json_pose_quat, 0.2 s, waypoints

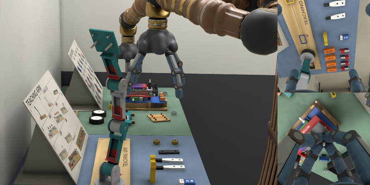R 599 -350 132, 0 -6 -100, 5 -100 6, 9, tips 0 -14 178, 14 0 178, 0 15 178, -15 -1 178. L 480 333 287, 0 0 -100, -78 -63 0, 195, tips 0 110 179, 110 0 179, 0 -110 179, -110 0 179. Base. Camera 506 1751 652, 2 -96 -27, -100 -2 2
{"right": {"position": [0.599, -0.350, 0.132], "rotation": [0.028, 0.999, 0.024, -0.002], "gripper": 0.009, "thumb": [0.000, -0.014, 0.178], "index": [0.014, 0.000, 0.178], "middle": [0.000, 0.015, 0.178], "ring": [-0.015, -0.001, 0.178]}, "left": {"position": [0.480, 0.333, 0.287], "rotation": [0.002, 0.902, -0.432, 0.001], "gripper": 0.195, "thumb": [0.000, 0.110, 0.179], "index": [0.110, 0.000, 0.179], "middle": [0.000, -0.110, 0.179], "ring": [-0.110, 0.000, 0.179]}, "base": [0.000, 0.000, 0.000]}

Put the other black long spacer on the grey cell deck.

{"right": {"position": [0.599, -0.349, 0.126], "rotation": [0.028, 0.999, 0.025, -0.001], "gripper": 0.000, "thumb": [0.000, 0.001, 0.170], "index": [-0.007, 0.000, 0.164], "middle": [0.000, -0.004, 0.167], "ring": [0.005, -0.001, 0.166]}}
